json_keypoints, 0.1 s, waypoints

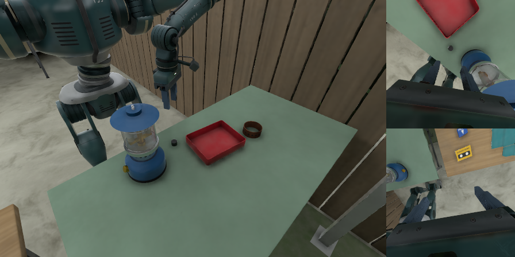R 323 -446 453, 0 0 -100, 0 -100 0, 110. L 377 132 215, 0 0 -100, 50 -86 0, 50. Base. Camera 858 -179 570, -58 50 -65, 65 76 0
{"right": {"points": [322.6, -446.5, 573.2, 322.6, -381.4, 453.3, 322.6, -511.4, 453.2]}, "left": {"points": [377.2, 132.2, 334.6, 394.1, 102.1, 214.5, 359.2, 162.3, 214.6]}, "base": [0.0, 0.0, 0.000]}

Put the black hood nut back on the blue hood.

{"right": {"points": [322.5, -446.2, 573.4, 322.5, -381.2, 453.3, 322.5, -511.2, 453.4]}, "left": {"points": [379.4, 131.6, 256.2, 396.8, 101.8, 136.1, 360.8, 161.4, 136.3]}, "base": [-0.3, 0.0, 0.000]}
